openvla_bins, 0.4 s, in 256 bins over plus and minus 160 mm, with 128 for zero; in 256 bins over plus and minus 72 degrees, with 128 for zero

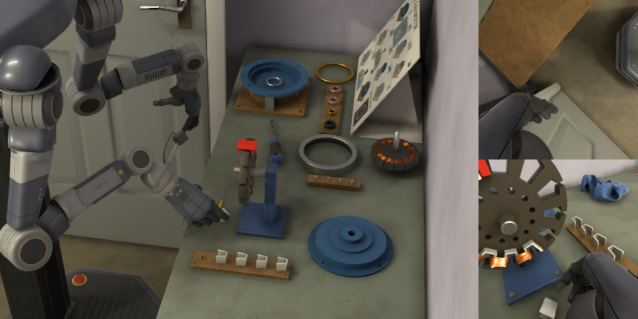R -50 117 1878, 49 31 81, 61 55 -58, 26, tips 15 18 125, 15 75 125, 6 44 74, -10 40 66, -21 39 60. L -201 -127 2352, -67 35 66, -68 -65 -35, 96, tips 15 12 123, 21 -106 124, 4 -106 125, -12 -107 122, -28 -104 102. Base. Camera 2082, 0 -79 -61

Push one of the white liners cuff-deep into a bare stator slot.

129 131 130 128 128 128 69 128 128 128 128 128 128 128 128 128 128 128 128 128 128 128 128 128 128 128 128 128 255 128 128 128 128 128 128 128 128 128 128 128 128 128 128 128 128 128 128
